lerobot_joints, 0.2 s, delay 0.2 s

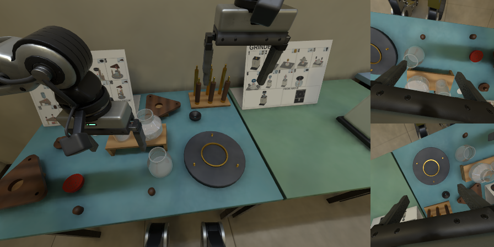R joints 117 34 -91 104 -65 98 -109, 390 -109 331, 0 0 -100, 0 100 0, 110. L joints 92 52 -83 135 -83 95 -96, 301 161 204, 0 0 -100, 0 100 0, 110. Torso joints 341. Base. Head 0 49. Camera 119 -1 492, 66 0 -75, -1 -100 0
{"right_j1.pos": 116.5, "right_j2.pos": 33.9, "right_j3.pos": -90.7, "right_j4.pos": 103.5, "right_j5.pos": -65.1, "right_j6.pos": 98.3, "right_j7.pos": -108.6, "right_grip.pos": 100, "left_j1.pos": 92.1, "left_j2.pos": 51.9, "left_j3.pos": -83.0, "left_j4.pos": 135.1, "left_j5.pos": -83.0, "left_j6.pos": 95.1, "left_j7.pos": -96.3, "left_grip.pos": 100, "t1.pos": 341.2, "forward.pos": 0.0, "left.pos": 0.0, "turn_left.pos": 0.0, "pan.pos": -0.4, "tilt.pos": 48.6}

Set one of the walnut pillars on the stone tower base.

{"right_j1.pos": 116.6, "right_j2.pos": 34.1, "right_j3.pos": -90.6, "right_j4.pos": 103.7, "right_j5.pos": -65.1, "right_j6.pos": 98.3, "right_j7.pos": -108.5, "right_grip.pos": 100, "left_j1.pos": 92.1, "left_j2.pos": 51.9, "left_j3.pos": -83.0, "left_j4.pos": 135.1, "left_j5.pos": -82.9, "left_j6.pos": 95.2, "left_j7.pos": -96.3, "left_grip.pos": 100, "t1.pos": 341.2, "forward.pos": 10.7, "left.pos": 0.3, "turn_left.pos": 4.3, "pan.pos": -0.4, "tilt.pos": 48.6}
